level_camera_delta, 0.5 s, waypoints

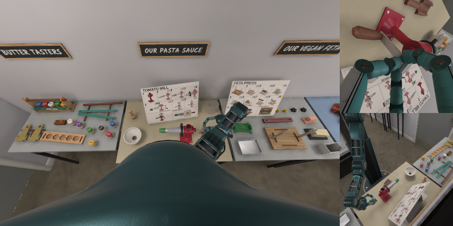R 230 749 325, -70 71 -3, -71 -70 0, 6, tips 0 0 148, 15 9 151, -13 8 151. Base. Camera 901, 0 86 51, 100 0 0

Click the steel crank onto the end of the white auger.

R475525500498499493515t500505497i460485466m539484465 B500500500
